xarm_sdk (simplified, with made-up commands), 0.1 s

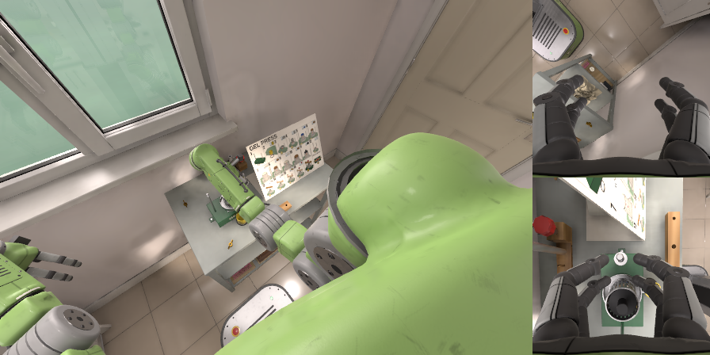R 544 -250 170, 0 -44 -90, -100 1 -1, 33, tips 18 -24 146, 18 25 146, -18 24 147, -18 -24 146. L 558 375 257, 0 0 -100, 69 73 0, 107, tips 18 62 147, 18 -61 147, -18 -62 147, -18 62 146. Base. Camera 93 -44 851, 47 -36 -81, -61 -79 0
right.set_servo_cartesian([544.0, -250.3, 169.6, -179.5, -26.1, -90.5])
right.set_gripper_position(224)
right.move_thumb(18.0, -24.3, 146.5)
right.move_index(18.4, 24.9, 146.3)
right.move_middle(-18.4, 24.4, 146.5)
right.move_ring(-18.4, -24.3, 146.2)
left.set_servo_cartesian([558.2, 374.5, 257.4, -179.9, 0.0, 136.6])
left.set_gripper_position(722)
left.move_thumb(18.3, 61.7, 146.8)
left.move_index(18.4, -61.4, 146.9)
left.move_middle(-18.4, -61.9, 146.7)
left.move_ring(-18.4, 62.0, 146.2)
base.move(0.0, 0.0, 0.0)

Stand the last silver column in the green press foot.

right.set_servo_cartesian([556.2, -245.4, 223.0, -180.0, -25.8, -85.8])
right.set_gripper_position(225)
right.move_thumb(18.0, -24.4, 146.5)
right.move_index(18.4, 25.1, 146.2)
right.move_middle(-18.4, 24.7, 146.1)
right.move_ring(-18.4, -24.6, 146.2)
left.set_servo_cartesian([557.9, 374.6, 257.5, -179.9, 0.0, 136.6])
left.set_gripper_position(728)
left.move_thumb(18.1, 62.5, 147.0)
left.move_index(18.4, -61.5, 146.8)
left.move_middle(-18.4, -62.2, 146.7)
left.move_ring(-18.4, 61.6, 146.2)
base.move(0.0, -0.1, 0.0)
